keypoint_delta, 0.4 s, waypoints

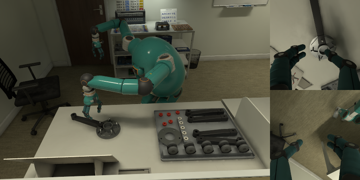R -357 680 1553, -1 100 0, 79 0 -61, 67, tips 0 -43 145, 12 41 147, -12 42 147. L -267 726 822, 0 100 0, 66 0 76, 51, tips 0 35 146, 12 -34 147, -12 -33 146. Base. Camera 872, -2 56 83, 100 3 0

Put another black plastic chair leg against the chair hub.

R500500500497500503504500497t500500500i500500500m500500500 L500500500503500503497500497t500500500i500500500m500500500 B499501516
